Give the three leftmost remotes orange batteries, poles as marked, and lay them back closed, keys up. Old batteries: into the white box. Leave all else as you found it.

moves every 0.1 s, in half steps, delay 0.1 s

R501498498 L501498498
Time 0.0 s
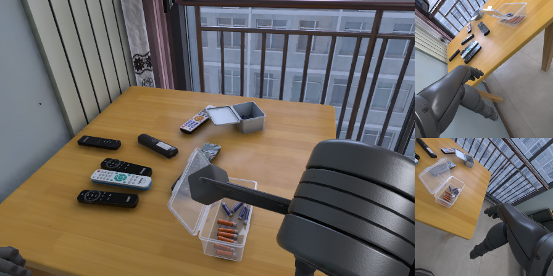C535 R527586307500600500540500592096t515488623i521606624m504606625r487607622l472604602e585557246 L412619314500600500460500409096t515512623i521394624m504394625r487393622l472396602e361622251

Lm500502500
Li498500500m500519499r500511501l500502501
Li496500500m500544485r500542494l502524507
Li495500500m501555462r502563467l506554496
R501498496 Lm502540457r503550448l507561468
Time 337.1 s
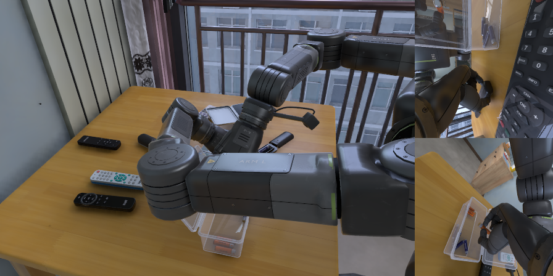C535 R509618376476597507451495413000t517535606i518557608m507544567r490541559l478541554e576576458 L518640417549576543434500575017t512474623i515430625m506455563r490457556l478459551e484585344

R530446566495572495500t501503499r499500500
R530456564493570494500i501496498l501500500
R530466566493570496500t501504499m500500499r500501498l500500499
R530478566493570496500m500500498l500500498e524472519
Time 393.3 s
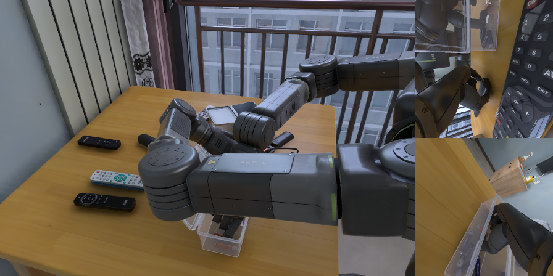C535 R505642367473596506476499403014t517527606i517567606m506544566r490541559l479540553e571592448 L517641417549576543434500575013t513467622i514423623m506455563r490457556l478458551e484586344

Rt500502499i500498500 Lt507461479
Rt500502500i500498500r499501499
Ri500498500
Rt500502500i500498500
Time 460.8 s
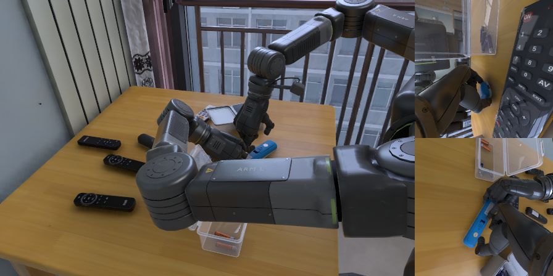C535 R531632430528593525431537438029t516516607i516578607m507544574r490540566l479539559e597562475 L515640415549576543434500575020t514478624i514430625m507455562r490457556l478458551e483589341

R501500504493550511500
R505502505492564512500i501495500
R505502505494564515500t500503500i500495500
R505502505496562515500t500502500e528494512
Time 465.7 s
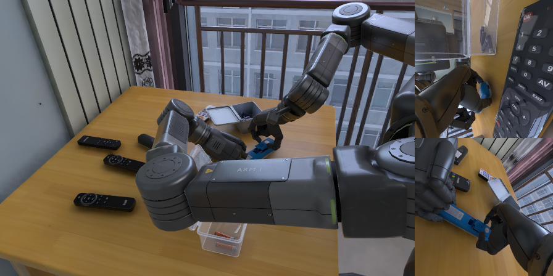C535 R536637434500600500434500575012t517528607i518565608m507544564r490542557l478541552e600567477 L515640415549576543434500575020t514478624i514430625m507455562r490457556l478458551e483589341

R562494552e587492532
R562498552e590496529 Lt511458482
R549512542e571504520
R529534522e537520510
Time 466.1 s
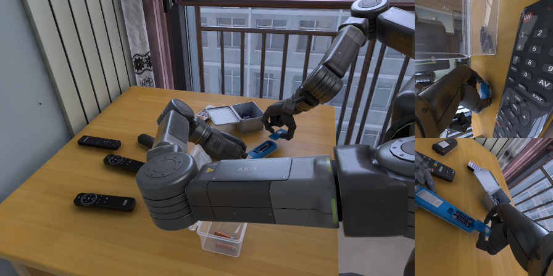C535 R547636443500600500434500575012t517528607i518565608m507545564r490542557l478541552e614566482 L515640415549576543434500575020t514478624i514430625m507455562r490457556l478458551e483589341

R509540507e506524502
R502534501
R498518499
R501508498
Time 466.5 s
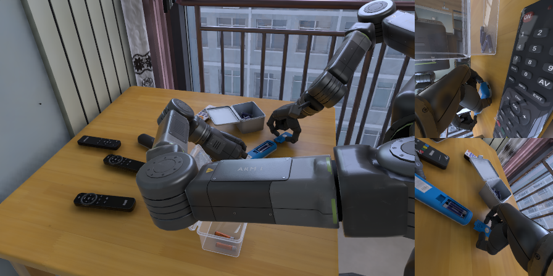C535 R550643447500600500434500575012t517528607i518565608m507545564r490542557l478541552e618570483 L515640415549576543434500575020t514478624i514429625m507455562r490457556l478458551e483589341

Rt500502499i500498499
Rt500501500i500499500
R501498498t500499500i500501500
Rt500498500i500502500
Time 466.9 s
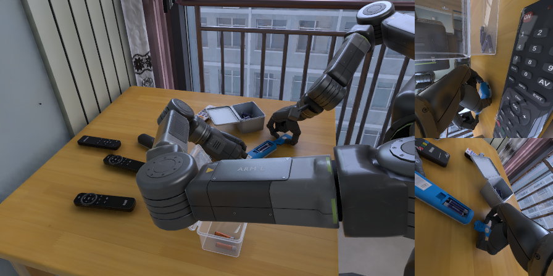C535 R550644447500600500434500575012t517528607i518565608m507545564r490542557l478541552e618570483 L515640415549576543434500575020t514478624i514430625m507455562r490457556l478458551e483589341

Rt500497500i500503500
Rt499494500i499507500m500499504r500500502l500499502
Rt499496500m500500506r501497504l500498503
Rm500500506r500498506l500499502
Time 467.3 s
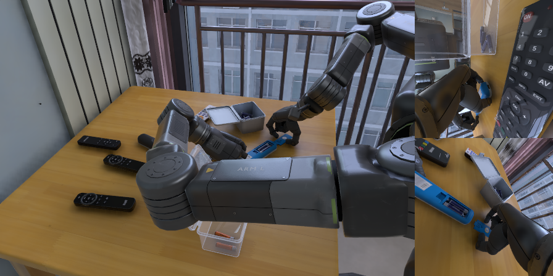C535 R550644447500600500434500575017t517524607i517569608m507545565r490542558l478541553e618571483 L515640415549576543434500575020t514478624i514430625m507455562r490457556l478458551e483589341

Ri500501500m500500505l501498503
Rm500499504r500501503l501499503
Rr500500502
Rr500500502l500500502
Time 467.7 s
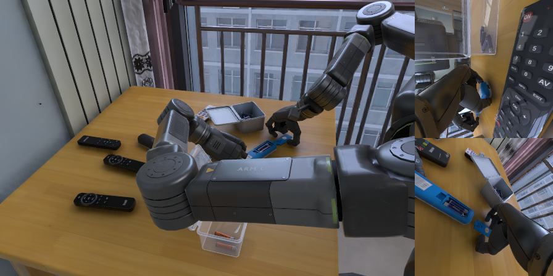C535 R550644447500600500434500575021t516522607i517572608m507544573r490541564l479539558e618571483 L515640415549576543434500575020t514478624i514430625m507455562r490457556l478458551e483589341

Rm500500501
Rr500500501l500500501
hold
R501494498
R501470498
R500448500500498500500t500497500i500502500
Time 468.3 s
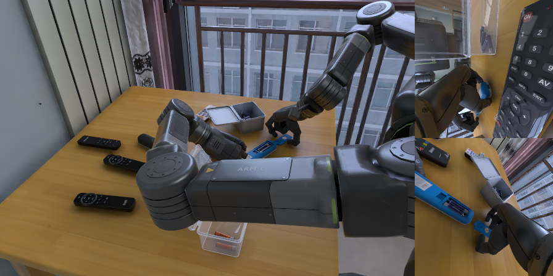C535 R550643447500600500434500575021t516522607i517572608m507543574r490540566l478539559e618570483 L515640415549576543434500575020t514478624i514430625m507455562r490457556l478458551e483589341

R497446497498486501500t499492502i498508502
R494464492496472501500t499487510i498513511e530472504
R492480492496460501500t499487515i499515517e536478504
R490490491496454501500t501485514i500512513
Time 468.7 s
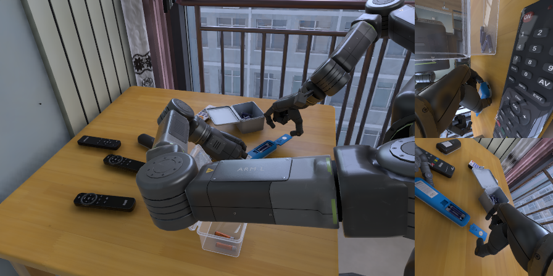C535 R549634446500600498425501566037t516512614i515584616m507543574r490540566l478539559e622565484 L515640415549576543434499575020t514478624i514430625m507455562r490457556l478458551e483589341

R490492491496450501500t502490507i500509505
R491494489494450498500t501493502
R491494489494450498500t499497500
R489494489494450498500t499498500e520484501
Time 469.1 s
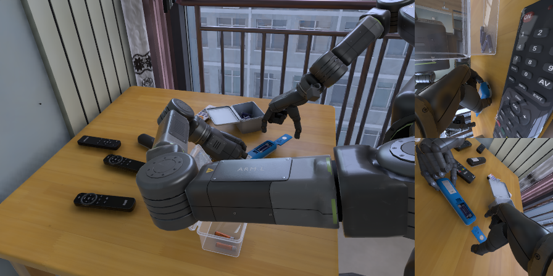C535 R547633444501600495407503536056t517499624i515595625m507543574r490540566l478539559e629563484 L515640415549576543434499575020t514478624i514430625m507455562r490457556l478458551e483589341

R491494489494448498500t498499500e513480499
R489494489494448498500t499500500e499478496
R489494489496450499500e493478496
R489494489496450499500
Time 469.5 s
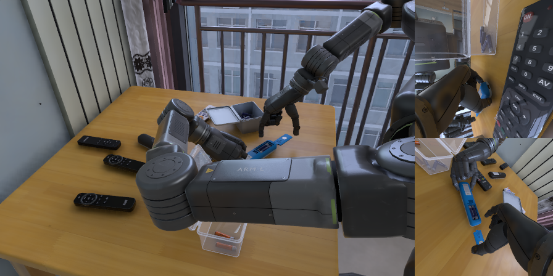C535 R545632442505600492400505500057t515498624i515596625m507543574r490540566l478539559e632559484 L515640415549576543434500575020t515478624i514430625m507455562r490457556l478458551e483589341

R491496489497448497500
R488494491497450497500
R489494487497450495500
R489494487497450495500
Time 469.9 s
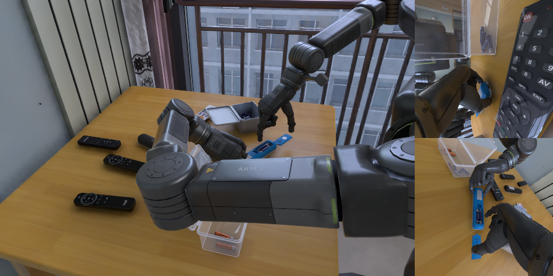C535 R543632440510599492406507466057t515498624i515596625m507543574r490540566l478539559e628556483 L515640415549576543434499575020t515478624i514429625m507455562r490457556l478458551e483589341

R489494487497448495500
R489494487497450497500
R494496490497468497500
hold
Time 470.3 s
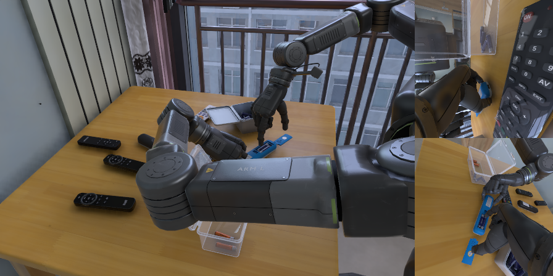C535 R541631437515599495424508435057t515498624i515596625m507543574r490540566l478539559e620562483 L515640415549576543434499575020t515478624i514429625m507455562r490457556l478458551e483589341

R501498498500498500500
hold
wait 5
R500508500
R500516500
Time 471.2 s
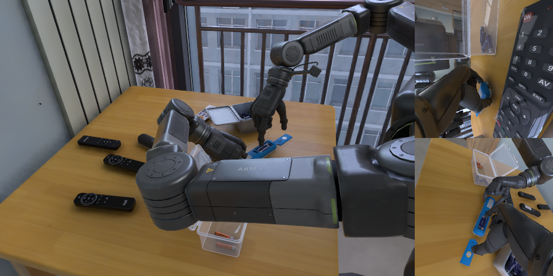C535 R541631437515599495425508434057t515498624i515596625m507543574r490540566l478539559e620562483 L515640415549576543434499575020t515478624i514430625m507455562r490457556l478458551e483589341

R498520499500498500500
R498518499
R497512497e490500499
R495506495e488496497
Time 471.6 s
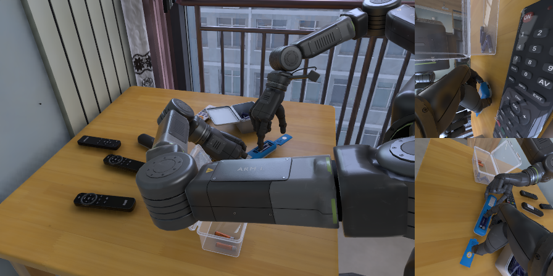C535 R540634437515599495426508434057t515498624i515596625m507543574r490540566l478539559e619565483 L515640415549576543434499575020t515478624i514429625m507455562r490457556l478458551e483589341

R493506494
R495508495502500499500i500502500
R497510495i500503500
R499512496
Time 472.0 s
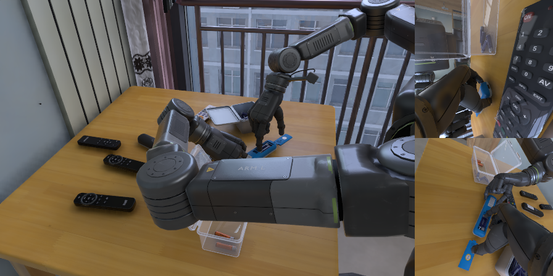C535 R539635437515599494425507434056t515498624i515594625m507543574r490540566l478539559e618564483 L515640415548576543434499575020t515478624i514430625m507455562r490457556l478458551e483588341

R499516496
R500518494i500506499
hold
R503518497i499509499
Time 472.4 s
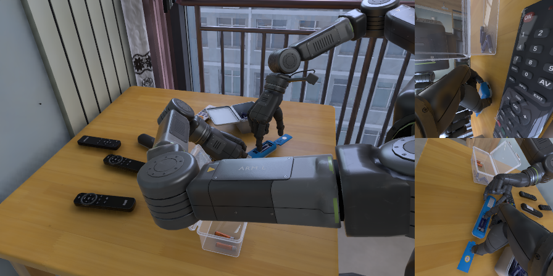C535 R538635437513599494425506434054t515498624i516591626m507543574r490540566l478539559e618565483 L515640415548576543434499575020t515478624i514430625m507455562r490457556l478458551e483588341

R503518497i499510498
Ri499511498
Ri499512497
R503516497507498491500i499513497
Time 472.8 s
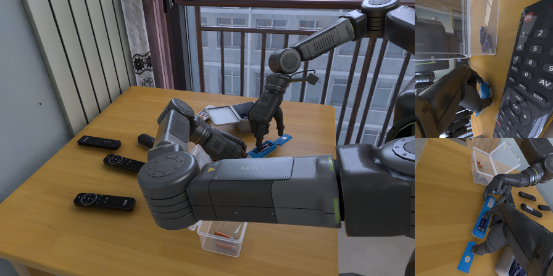C535 R538635437513599493425505434054t515498624i516591626m507543574r490540566l478539559e618565483 L515640415548576543434499575020t515478624i514430625m507455562r490457556l478458551e483588341

R503512497510498486500i499514497
R504508499515500481500
R504504499516500480500i499513497
R506502500518500478500i499512497
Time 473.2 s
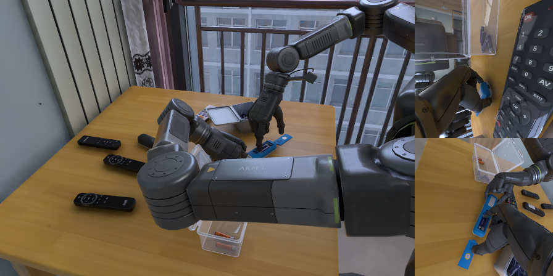C535 R539634437518598498426513434057t515498624i515596625m507543574r490540566l478539559e616563482 L515640415548576543434499575020t515478624i514430625m507455562r490457556l478458551e483589341

R508498502521500477500
R508498502518500478500
R504500501512500485500i499504499
Ri499501500
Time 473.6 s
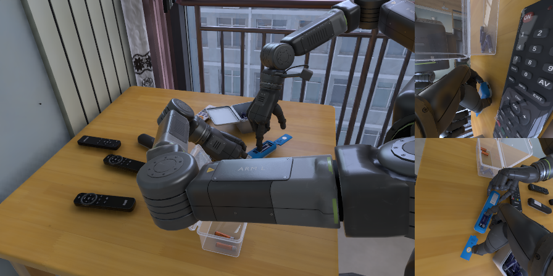C535 R540633438530595508429527436061t515498624i515604624m507543574r490540566l478539559e611558480 L515640415549576543434499575020t515478624i514430625m507455562r490457556l478458551e483589341

R504504499i499499500
Ri499497501
Ri500495501
Ri500493501
Ri500492502
R505506504i500490502
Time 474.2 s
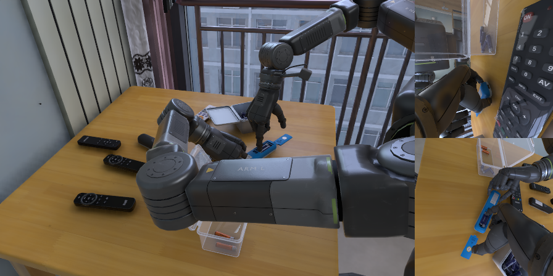C535 R540632438531595509429529436061t515498624i514604623m507543574r490540566l478539559e609557480 L515640415549576543434499575020t515478624i514430625m507455562r490457556l478458551e483588341

R509506505i500489502
Ri500487502
Ri500485503
Ri501485503
